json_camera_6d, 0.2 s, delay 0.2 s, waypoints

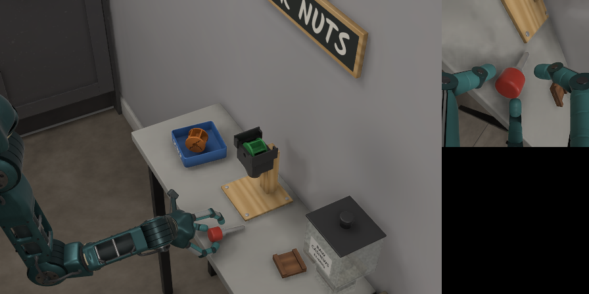R -22 222 1672, 74 15 66, 64 15 -75, 57, tips 0 -37 152, 31 18 152, -31 18 152. Base. Camera 1343, 0 -73 -69
{"arm": {"position": [-0.022, 0.222, 1.672], "rotation": [0.210, -0.978, -0.014, 0.639, 0.148, -0.755], "gripper": 0.057, "thumb": [0.000, -0.037, 0.152], "index": [0.031, 0.018, 0.152], "middle": [-0.031, 0.018, 0.152]}, "base": [0.000, 0.000, 0.000]}

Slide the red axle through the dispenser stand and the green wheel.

{"arm": {"position": [-0.019, 0.224, 1.677], "rotation": [0.210, -0.978, -0.013, 0.640, 0.148, -0.754], "gripper": 0.056, "thumb": [0.000, -0.036, 0.152], "index": [0.030, 0.017, 0.152], "middle": [-0.030, 0.018, 0.152]}, "base": [-0.001, 0.000, 0.000]}
